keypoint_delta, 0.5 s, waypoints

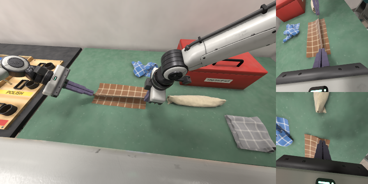R 44 414 255, -19 96 20, -11 18 -98, 2. L -248 412 289, 68 73 8, -11 21 -97, 2. Base. Head 6 54. Camera 1268, 0 81 58, 100 0 0

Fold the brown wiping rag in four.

R496519483502499503503499512 L496522482501497512500498503 B500500500
